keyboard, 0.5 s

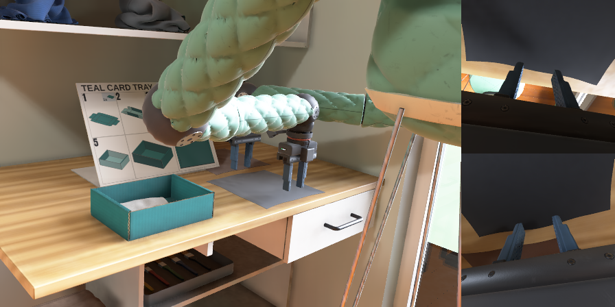R 60 380 1346, 0 100 0, -75 0 -66, 45. L 202 381 1183, 0 100 0, 75 0 66, 45. Base. Camera 1221, 2 25 97, 100 -7 0

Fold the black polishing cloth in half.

R> d1 f24 L> a1 f23 w4
